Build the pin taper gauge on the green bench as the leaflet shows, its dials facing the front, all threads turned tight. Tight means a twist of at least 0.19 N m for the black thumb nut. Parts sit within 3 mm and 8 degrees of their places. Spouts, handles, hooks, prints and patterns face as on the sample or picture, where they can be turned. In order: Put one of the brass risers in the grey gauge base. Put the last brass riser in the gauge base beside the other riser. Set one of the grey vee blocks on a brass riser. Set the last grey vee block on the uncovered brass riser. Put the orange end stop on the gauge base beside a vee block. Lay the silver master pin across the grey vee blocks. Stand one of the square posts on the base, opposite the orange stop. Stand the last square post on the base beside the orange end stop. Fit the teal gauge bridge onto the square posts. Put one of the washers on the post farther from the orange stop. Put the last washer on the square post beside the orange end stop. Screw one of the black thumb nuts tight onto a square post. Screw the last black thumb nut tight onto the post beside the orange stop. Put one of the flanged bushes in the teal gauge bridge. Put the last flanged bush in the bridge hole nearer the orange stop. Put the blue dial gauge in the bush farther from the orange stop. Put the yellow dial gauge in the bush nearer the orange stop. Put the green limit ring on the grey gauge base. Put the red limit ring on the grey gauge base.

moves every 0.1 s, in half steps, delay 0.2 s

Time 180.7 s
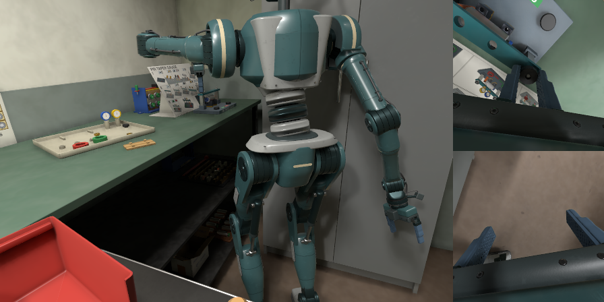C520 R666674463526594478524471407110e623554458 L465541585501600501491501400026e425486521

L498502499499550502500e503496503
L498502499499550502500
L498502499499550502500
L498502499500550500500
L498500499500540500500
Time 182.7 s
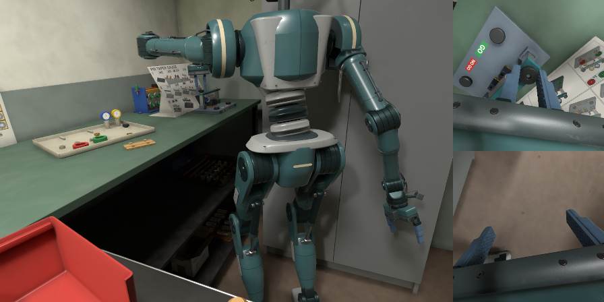C520 R666674463526594478524471407110e623554458 L465541585501600500400501499026e425487521

L500500500500496500500
hold
hold
hold
hold
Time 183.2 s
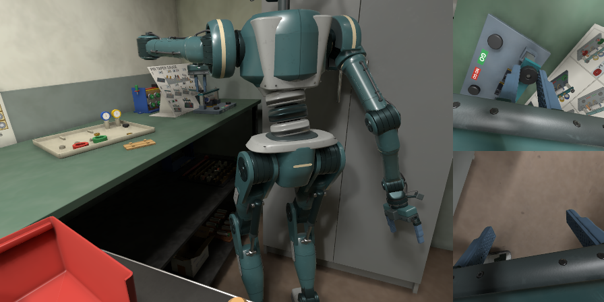C520 R666674463526594478524471407110e623554458 L465541585501600500400501507026e425487521

L500500500500506500500
L500500500500516500500
L500500500500520500500
L500500500500522500500
L500500500500518500500
L500500500500512500500
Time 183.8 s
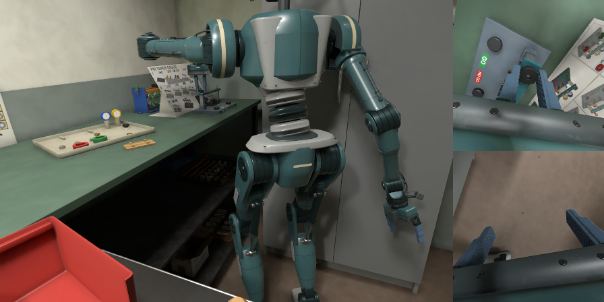C520 R666674463526594478524471407110e623554458 L465541585501600500402501518026e425488521

hold
hold
L500500500500504500510
L500500500500504500509
hold
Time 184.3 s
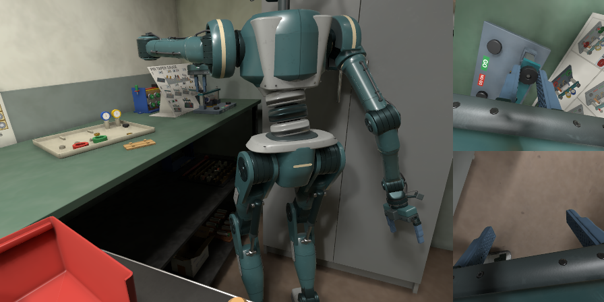C520 R666674463526594478524471407110e623554458 L465541585501600500403501523036e425488521

hold
hold
hold
L500484500
L496470499500498500500
L485468488500486500500
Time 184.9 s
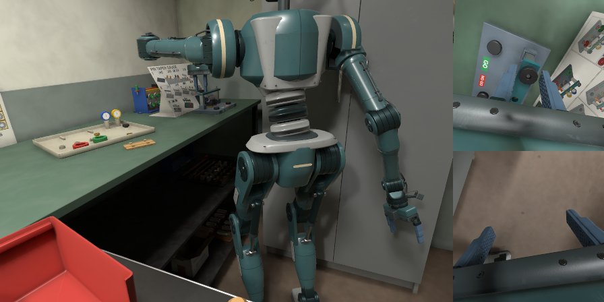C520 R666673463526594478524471407110e623554458 L465539585501600500403501523035e425487521

L471478476500474500504
L462488470500466500500e479494462
L460498469500464500500e479496460
L460504469500464500500e480500458
L459506467500462500500
